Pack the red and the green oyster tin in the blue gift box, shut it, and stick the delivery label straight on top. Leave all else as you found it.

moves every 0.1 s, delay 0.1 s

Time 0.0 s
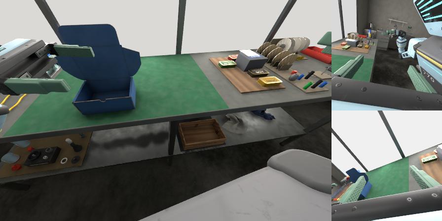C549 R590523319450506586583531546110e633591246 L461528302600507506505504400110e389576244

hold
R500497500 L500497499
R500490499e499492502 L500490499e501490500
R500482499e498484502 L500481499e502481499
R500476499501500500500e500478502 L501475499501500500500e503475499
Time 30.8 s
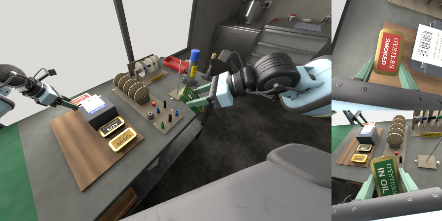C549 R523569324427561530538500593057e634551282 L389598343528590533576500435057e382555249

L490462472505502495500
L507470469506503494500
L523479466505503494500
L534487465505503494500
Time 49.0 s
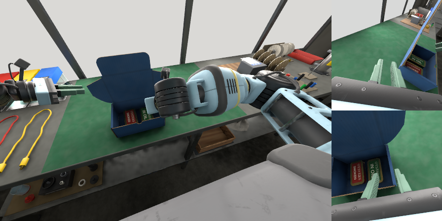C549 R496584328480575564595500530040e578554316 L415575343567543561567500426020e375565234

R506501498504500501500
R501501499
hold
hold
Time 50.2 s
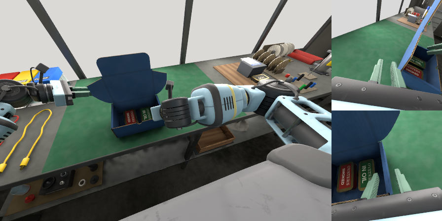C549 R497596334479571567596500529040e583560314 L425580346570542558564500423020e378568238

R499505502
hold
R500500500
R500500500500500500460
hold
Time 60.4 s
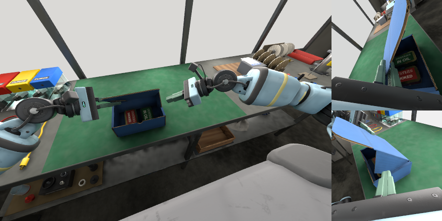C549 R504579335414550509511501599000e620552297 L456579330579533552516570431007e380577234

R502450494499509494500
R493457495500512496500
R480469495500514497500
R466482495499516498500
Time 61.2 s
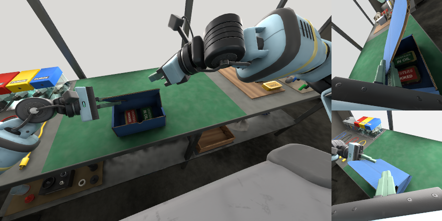C549 R487552330428557539548500588000e602534309 L457578330579533552516570431007e380577234

R460508482
R466511480e462502510
R474514481e470501506
R485517483500500501500
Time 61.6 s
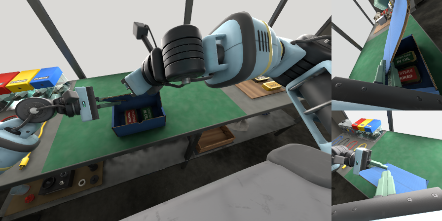C549 R470555322431558544554500584000e582533316 L457578330579533552516570431007e380577234

R496521485
R499524486
R497527488
R495529493
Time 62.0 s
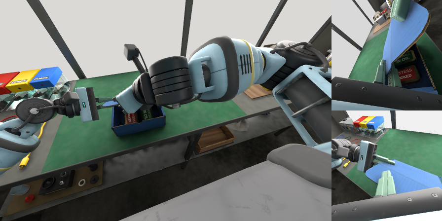C549 R466562316431557545554500584000e576537317 L456579330579534552515571431008e380577234

R496530498e494516500
R497530505e499515500
R498529510e501517499 L500497500500500499500
R500529511e504516499 L501498500502500499500
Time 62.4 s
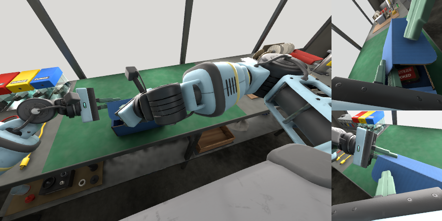C549 R464573315430556545554500584000e574544318 L456580330578535552514571431008e380577234

R502525510 L501501498505500500500
R503524505 L502505495511500502500
R503522500 L502509492515500504500
R503519498 L502512491517500505500
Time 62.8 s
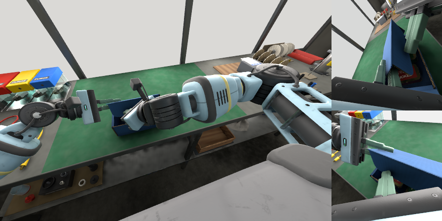C549 R464583318430556544554500584000e575550317 L457581329577531555513577438007e380579232

R503517498 L502512492517501505500
R502513498 L502511493514501504500
R502508499 L502509495510501504500
R501504501 L501507496505501503500
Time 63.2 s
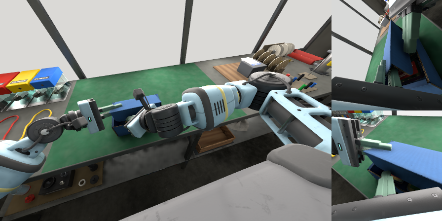C549 R465590316430557544554501584000e576555317 L457585327575522562508590458007e380585225

R501501502
hold
L501504498500501501500
R501499501
R503497498e501494501
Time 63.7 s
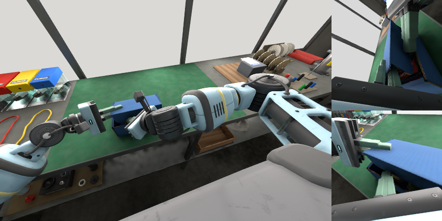C549 R465591315431557544554501584000e576556316 L458586326575520563507593463007e381586224

R505493493
R508484490500500498500
R510475492499499496500
R511468499498498494500 L500503499
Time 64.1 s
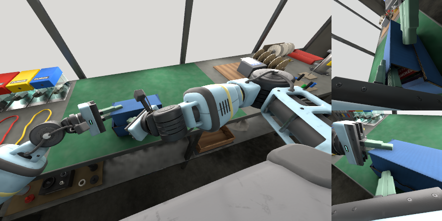C549 R467586312432559543554500584000e576553317 L458586326575520563507593463007e381586224

R510468507496497493500e510464500
R507477520494496490500
R504489532493495489500
R499501539494495490500
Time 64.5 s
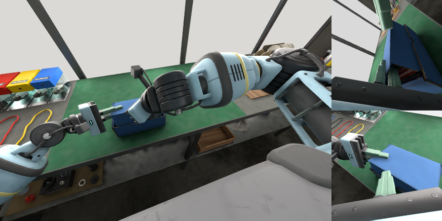C549 R471575318438570536549499587000e579540317 L458586326575520563506593463007e381587224

R496509541495495491500
R492517540496496492500
R491520539497498493500e482502502
R491520533498498494500e482504502
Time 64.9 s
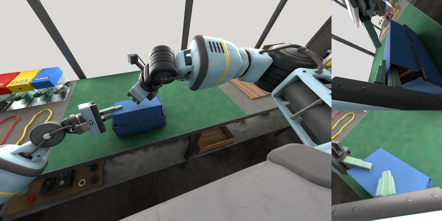C549 R469580335445579527543500590000e577538317 L458586326575520563506593463007e381587224

R493517526498499496500
R497515513499499497500
R500509504500500499500
R501508499
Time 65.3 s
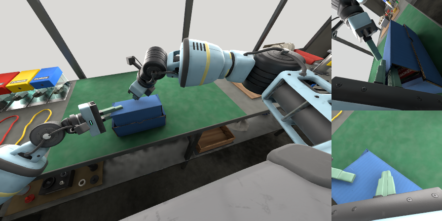C549 R467586344450583524542499591000e570540318 L458586326575520563506593463007e381587224

R500505498
R500504498
hold
hold
hold
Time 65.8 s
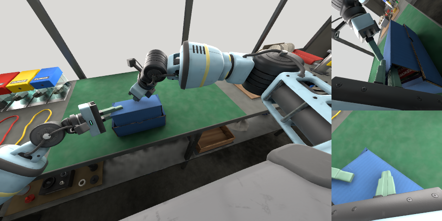C549 R467587344449583524542499591000e570541318 L458586326575520563506593463007e381587224

L500501500500500500514
hold
hold
hold
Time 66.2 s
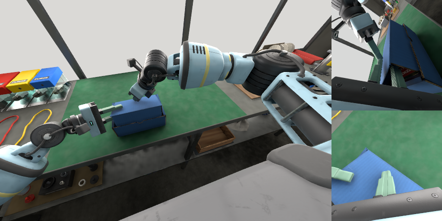C549 R466587344449583524542499591000e570541318 L458587326575520562506593463022e381587224

L497498498
L493497495
L487496490
L481495484
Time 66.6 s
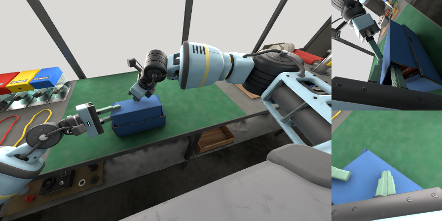C549 R466587344449583524542499591000e570541318 L456586324575520563506593463022e380586222

L476493480
L475491479
R501504499 L473487479
R501505499 L470481479
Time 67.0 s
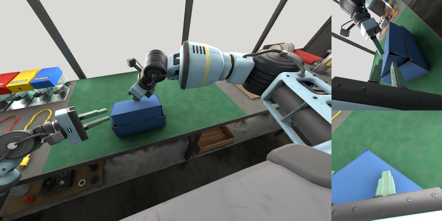C549 R466587344449582524542499591000e570541318 L444582314575520563506593463021e373582209

R501506498 L473481481
R501509498 L480485486e491484483
R501511498 L489492493
R501511498 L495496498
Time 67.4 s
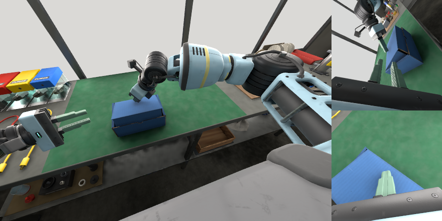C549 R467589344449582524542499591000e570542318 L435575309575520563506593463021e370576202

R501511498
R501510499
R501508499
R501507499
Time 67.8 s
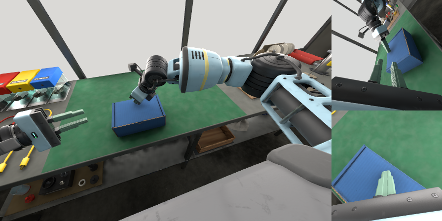C549 R467591343449582524542499591000e571543318 L434575308575520563506593463021e369575201

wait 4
L500501501
hold
hold
hold
R501501499 L499499500497499499514
R503494498 L499499499495497497500
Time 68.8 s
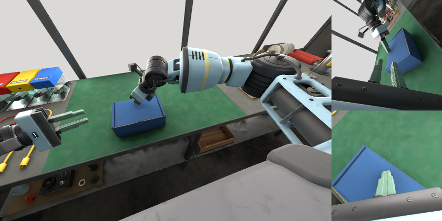C549 R467591343449582525542499591000e571543318 L434575308575520563506593463021e370576201

R508480497500500501500 L499498497492494495500
R515468495501499503500 L498497495489491494500
R525466492502499505500e534484495 L498496495487490493500
R534472489503499506500e543490492 L498497495487490492500
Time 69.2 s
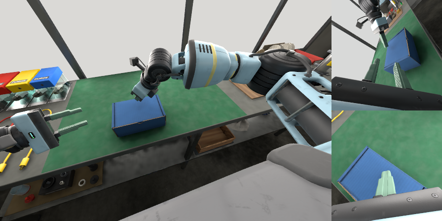C549 R470584342447581524542500591000e575540318 L434574307571523566515587453035e368571199

R541481487503499507500e550499488 L497498495487490493500
R546490485502499507500e556503482 L497498494487490493500
R548492485502499507500 L498497494487490492500
R548492485503499506500 L498497495486490492500
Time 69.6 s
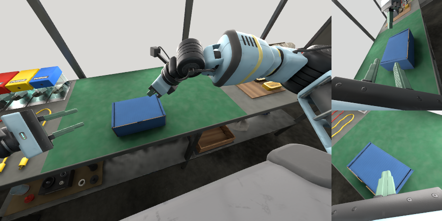C549 R487575336439575527541500591000e597538312 L432573305564529571532574441035e365562196

R548495484502499506500 L498499495486490492500
R547492484502499506500 L497497494487490493500
R546493485502499506500 L497498494487490493500
R543493486503499506500 L498498494486490492500
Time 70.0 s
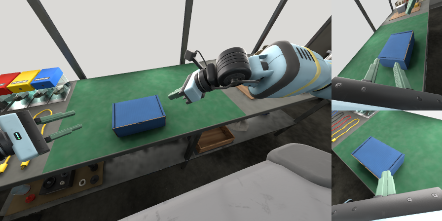C549 R508572329432567529540500592000e621541298 L431573302557537574549557434035e364558194

R532496490502499504500 L498498494486490492500
R520497494501499503500 L498498494487490492500
R508499497 L497498494487490492500
L497498493486490492500
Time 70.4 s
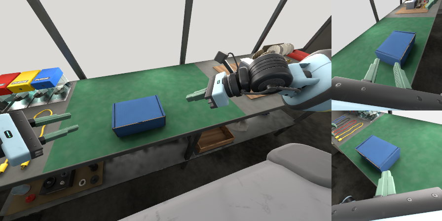C549 R522570325427561531539499592000e635542283 L430572300550546573564537433035e364556194

L498498493487490493500
L498498493487490493500
L499498494487490493500
L499498494488491493500
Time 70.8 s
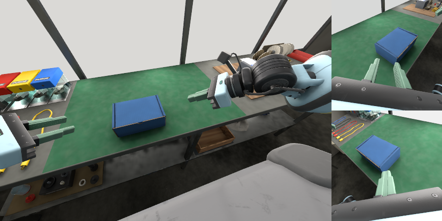C549 R523570325427561531538499592000e635542282 L429571297545555570577516438035e363555194

L499498495490493494500
L499499497494496496500
L499500499497498498500
hold
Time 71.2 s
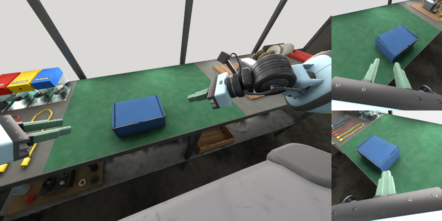C549 R523570325427561531538500592000e635542282 L429570295543561567584500446035e363554196

L500500500
hold
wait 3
B502498497
B504494494
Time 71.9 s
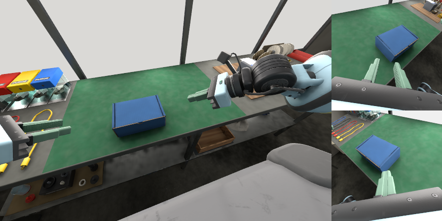C549 R523570325427561531538499592000e635542282 L429570295543561566584499446035e363554196

R501501501 B506491491
B508488489
B510485486
L500500500 B512483483
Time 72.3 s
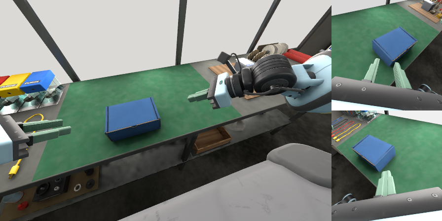C549 R523570325427561531538499592000e634542282 L429570295543561566584499446035e363554194

B514480480
B516477478
B517474475
B519472473
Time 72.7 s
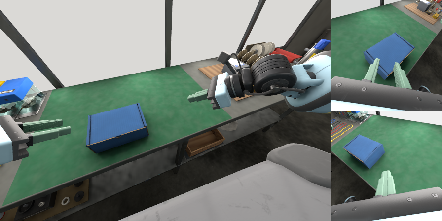C549 R523570325427561531538499592000e634542282 L429570295543561566584499446035e363554193

B520470471
B521468469
B522466467
B524465465
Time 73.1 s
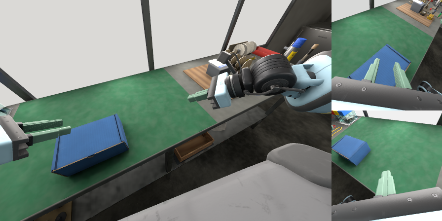C549 R523570325427561531538499592000e633542282 L429570295543561566584499446035e362554192

B524464464
B525462463
B526461463
B526460462
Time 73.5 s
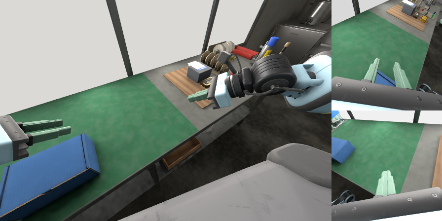C549 R523570325427561531538499592000e633542281 L429570295543561566584499446035e362554192

B527460461
B527459460
B526460461
B526460461
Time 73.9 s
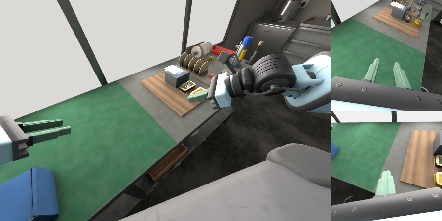C549 R523570325427561531538500592000e632542281 L429570294543561566584499446035e362554191

B526460461
B526460462
B526462463
B525463464
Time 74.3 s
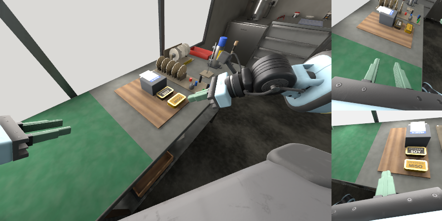C549 R523570325427561531538500592000e632542281 L429570294543561566584499446035e362554191

B524464465
B522466467
B521468468
B521469470
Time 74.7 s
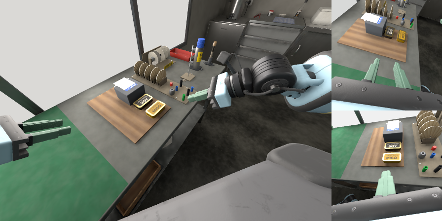C549 R523570325427561531538500592000e633542281 L429570294543562566584499446035e362554192

B520471472
B518474475
B516476477
B514479479
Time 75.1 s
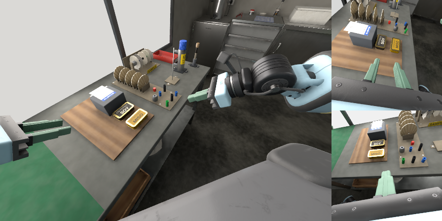C549 R523570325427561531538500592000e633542281 L429570294543562566584499446035e362554193

B512482482
B511484484
B509487487
B507490490
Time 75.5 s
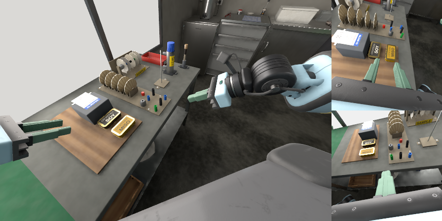C549 R523570325427561531538500592000e634542282 L429570295543561566584499446035e363554194

B505493494
B503496496
hold
hold
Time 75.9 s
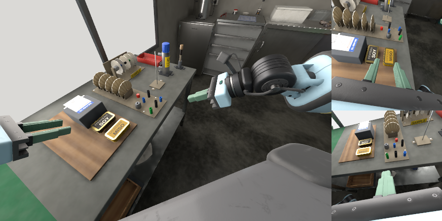C549 R523570325427561531538500592000e635542282 L429570294543561566584499446035e363554195

hold
hold
hold
L496500502499499497500
